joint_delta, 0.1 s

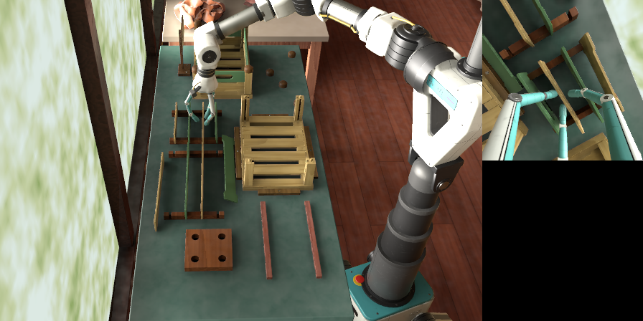R joints 96 74 -122 68 -79 62 -110, 505 -597 44, 7 -3 -100, 19 -98 4, 26, tips 0 -19 199, 17 10 200, -17 10 199. Torso joints 415. Base. Camera 949 829 1328, -27 -65 -71, -93 36 2

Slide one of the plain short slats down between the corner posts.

R500500500500500500500495t500500500i494496498m500500500 B500500500
